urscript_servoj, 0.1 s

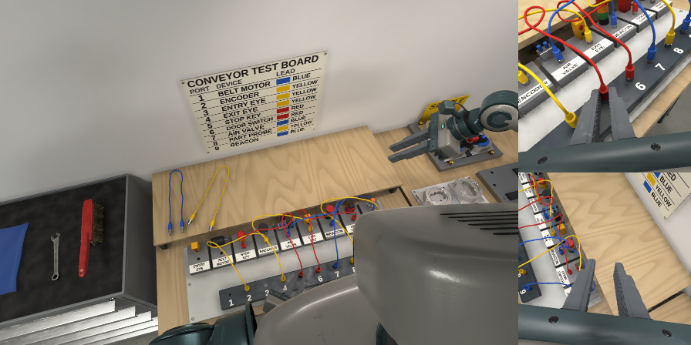R joints 110 86 -120 130 94 -47 -18, 474 -335 1187, 32 48 -82, 84 -54 1, 30. L joints -5 37 -80 129 -42 -56 57, 259 6 917, 64 -50 -59, -61 -79 0, 14. Torso joints 934. Base. Camera 78 122 1861, 54 -7 -84, -23 -97 -6
servoj([1.9214, 1.5072, -2.0981, 2.2700, 1.6485, -0.8231, -0.3170]) # right
rq_move(196) # right
servoj([-0.0810, 0.6420, -1.4025, 2.2597, -0.7305, -0.9853, 1.0009]) # left
rq_move(228) # left
set_torso([0.934])
set_base([0.000, 0.000, 0.0000])

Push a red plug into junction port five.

servoj([1.9211, 1.5084, -2.0985, 2.2705, 1.6478, -0.8226, -0.3180]) # right
servoj([-0.0808, 0.6390, -1.4035, 2.2629, -0.7275, -0.9911, 0.9955]) # left
rq_move(200) # left
set_base([0.000, 0.000, 0.0003])
